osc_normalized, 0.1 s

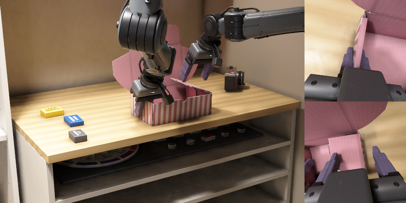R 419 -82 115, 50 6 -86, -1 -100 -7, 74. L 419 118 28, 50 -1 -86, -1 -100 0, 13. Base. Camera -918 840 527, 83 -47 -29, -50 -87 -1

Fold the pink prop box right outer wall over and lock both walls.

[0.001, -0.003, -0.047, -0.037, -0.002, -0.005, -0.58, 0.000, 0.000, 0.000, 0.000, 0.000, 0.000, 0.99, 0.000, 0.000, 0.000]
